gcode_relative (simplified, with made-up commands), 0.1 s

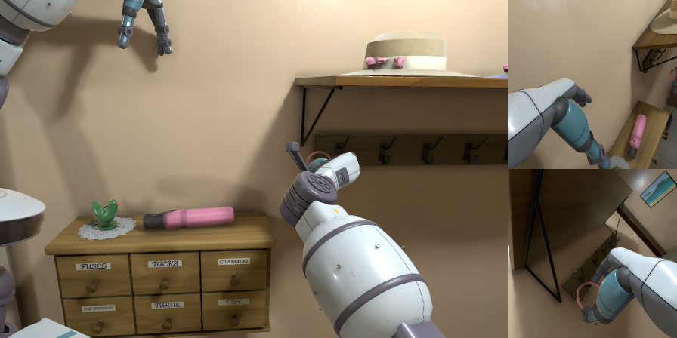R 652 -399 201, 85 51 -14, 53 -82 20, 42, tips 22 13 153, 21 96 155, 9 55 80. L 507 14 480, 0 0 -100, -100 0 0, 119, tips 21 14 152, 30 -130 154, 6 -130 154. Camera -143 -551 394, 89 38 -26, 40 -92 1

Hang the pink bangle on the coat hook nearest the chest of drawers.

T1 G91 G1 X13.0 Y-9.8 Z9.8 A-1.3 B-0.4 C0.5 S26.8
T2 G91 G1 X0.0 Y-0.1 Z0.0
